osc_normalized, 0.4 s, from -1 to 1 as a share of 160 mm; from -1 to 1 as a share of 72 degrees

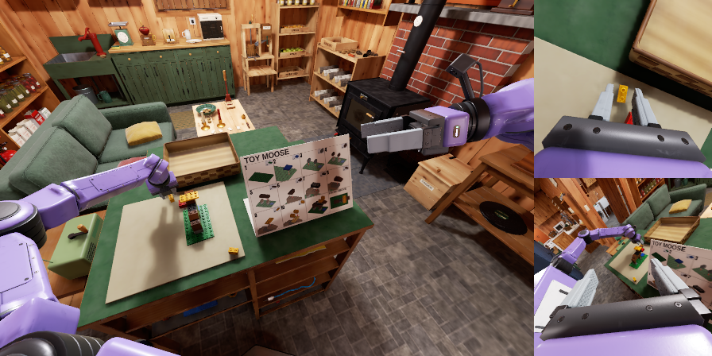R 490 -105 1314, -1 94 -33, 95 -10 -30, 94. L 575 531 900, 26 26 -93, 71 -71 0, 34. Base. Camera 130 18 1522, 70 15 -70, 21 -98 0

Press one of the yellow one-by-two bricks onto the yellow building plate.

[0.000, 0.000, 0.000, 0.000, 0.000, 0.000, -1.00, 0.003, -0.003, -0.085, 0.000, 0.000, 0.000, 0.27, 0.000, 0.000, 0.000]
